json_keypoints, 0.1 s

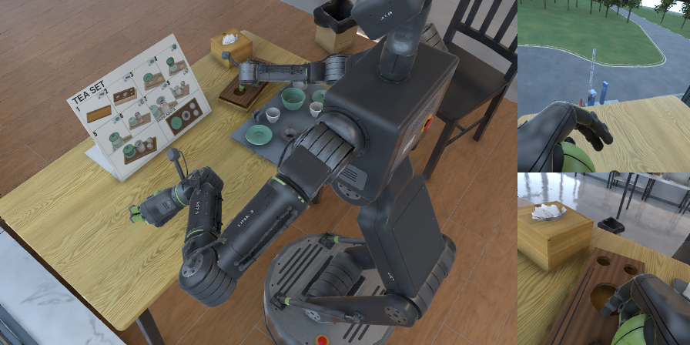R 628 -246 35, 39 2 -92, 11 -99 3, 18, tips 15 26 124, 15 73 125, 6 45 63, -10 43 56, -22 41 51. L 442 402 154, 71 -4 -70, -6 -100 0, 31, tips 15 -24 124, 24 -70 125, 6 -70 125, -10 -40 66, -21 -39 60. Base. Camera -215 751 1158, 38 -49 -78, -78 -62 1
{"right": {"points": [580.9, -248.1, 145.0, 626.0, -227.0, 34.2, 630.1, -265.1, 35.2], "thumb": [14.6, 26.0, 123.9], "index": [14.9, 73.5, 125.2], "middle": [6.1, 45.0, 63.1], "ring": [-10.2, 42.6, 55.6], "little": [-21.8, 41.4, 50.7]}, "left": {"points": [356.7, 407.5, 238.7, 440.4, 377.1, 154.4, 443.6, 427.7, 154.5], "thumb": [15.0, -24.0, 124.2], "index": [23.6, -69.6, 125.3], "middle": [6.1, -69.7, 125.0], "ring": [-9.8, -40.4, 65.8], "little": [-21.5, -39.4, 59.5]}, "base": [0.0, 0.0, 0.000]}

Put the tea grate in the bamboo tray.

{"right": {"points": [580.6, -247.6, 134.8, 626.8, -234.4, 24.2, 629.3, -257.5, 25.0], "thumb": [15.3, 41.0, 119.9], "index": [17.0, 56.6, 121.2], "middle": [6.1, 45.1, 63.0], "ring": [-10.5, 42.1, 56.1], "little": [-21.2, 40.9, 51.1]}, "left": {"points": [356.4, 407.5, 238.7, 440.2, 377.1, 154.4, 443.4, 427.8, 154.6], "thumb": [14.7, -23.6, 124.1], "index": [23.6, -69.5, 125.3], "middle": [6.6, -69.6, 125.0], "ring": [-9.9, -40.5, 65.4], "little": [-21.3, -39.5, 59.7]}}
